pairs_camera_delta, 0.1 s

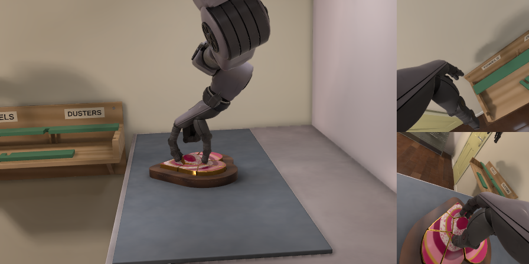R -16 57 1284, 4 97 23, -90 -7 43, 51, tips 15 14 124, 23 80 125, 5 80 125, -11 40 66, -27 38 59. L -769 -183 1503, 4 97 23, 6 23 -97, 96, tips 15 12 123, 26 -105 124, 5 -106 125, -16 -106 122, -40 -102 103. Camera 404, -4 -97 -23

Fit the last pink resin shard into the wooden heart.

R: position x=-1 y=-7 z=-1 rotation rx=+0.1 ry=+0.0 rz=+0.1 grip=+1 thumb thumb_x=+0 thumb_y=-1 thumb_z=-1 index index_x=+0 index_y=+0 index_z=+0 middle middle_x=+0 middle_y=+0 middle_z=+1 ring ring_x=+0 ring_y=+0 ring_z=-1 little little_x=+0 little_y=-1 little_z=+0 | L: position x=+0 y=+0 z=+0
